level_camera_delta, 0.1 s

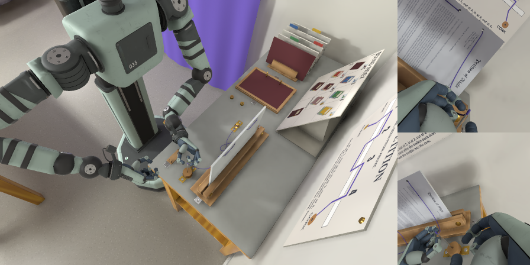R -150 729 298, 67 36 65, 59 27 -76, 10, tips 15 23 90, 14 56 92, 6 37 62, -9 33 56. L -41 772 311, -19 0 -98, -98 -3 19, 11, tips 14 -23 91, 15 -56 92, 6 -37 62, -8 -33 56. Base. Camera 1620, 0 86 51, 100 0 0

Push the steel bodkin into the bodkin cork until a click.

R500500500500500500501t500499500i500500500m500500500r500500499 L501500504500500500499t500501501i499500500m500500500r500500500
